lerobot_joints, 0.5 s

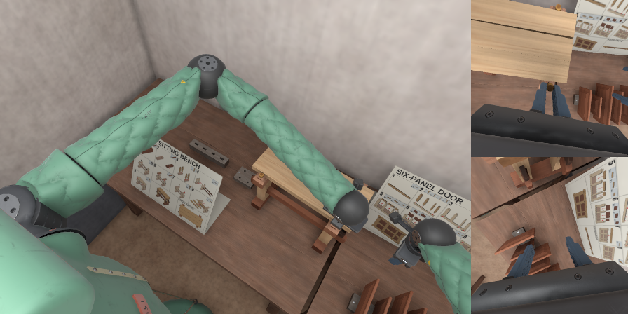R joints 98 60 -115 106 -97 66 137, 763 -390 282, 14 1 -99, 99 0 14, 63. L joints 93 8 -104 101 70 -79 99, 706 -202 327, 34 2 -94, 4 -100 0, 13. Torso joints 873. Base. Camera 234 -222 1193, 38 40 -83, 71 -71 -1
{"right_j1.pos": 97.9, "right_j2.pos": 60.3, "right_j3.pos": -114.7, "right_j4.pos": 105.9, "right_j5.pos": -97.2, "right_j6.pos": 66.0, "right_j7.pos": 136.8, "right_grip.pos": 57, "left_j1.pos": 93.1, "left_j2.pos": 8.2, "left_j3.pos": -103.8, "left_j4.pos": 100.8, "left_j5.pos": 70.2, "left_j6.pos": -78.7, "left_j7.pos": 99.0, "left_grip.pos": 12, "t1.pos": 872.8, "forward.pos": 0.0, "left.pos": 0.0, "turn_left.pos": 0.0}

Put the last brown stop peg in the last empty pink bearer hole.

{"right_j1.pos": 97.9, "right_j2.pos": 60.4, "right_j3.pos": -114.7, "right_j4.pos": 105.9, "right_j5.pos": -97.3, "right_j6.pos": 66.0, "right_j7.pos": 136.8, "right_grip.pos": 57, "left_j1.pos": 91.7, "left_j2.pos": 7.4, "left_j3.pos": -104.3, "left_j4.pos": 99.5, "left_j5.pos": 69.3, "left_j6.pos": -79.6, "left_j7.pos": 102.7, "left_grip.pos": 0, "t1.pos": 872.9, "forward.pos": 0.0, "left.pos": -0.1, "turn_left.pos": -0.1}
